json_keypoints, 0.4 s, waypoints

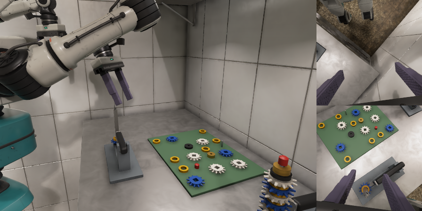R 374 -285 1079, 0 -42 -91, -100 0 0, 67. L 427 108 1200, 0 0 -100, 0 100 0, 128. Base. Camera -247 -697 1272, 88 38 -29, 39 -92 -1
{"right": {"points": [373.9, -235.3, 1187.9, 417.6, -285.2, 1078.9, 330.8, -285.5, 1078.8]}, "left": {"points": [427.2, 107.9, 1319.9, 427.1, 181.6, 1199.7, 427.4, 33.6, 1200.0]}, "base": [0.0, 0.0, 0.000]}

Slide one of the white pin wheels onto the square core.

{"right": {"points": [373.8, -393.1, 1141.3, 418.5, -442.7, 1032.6, 331.7, -445.2, 1032.7]}, "left": {"points": [427.2, 107.0, 1320.0, 427.2, 180.9, 1199.9, 427.4, 32.9, 1200.0]}}
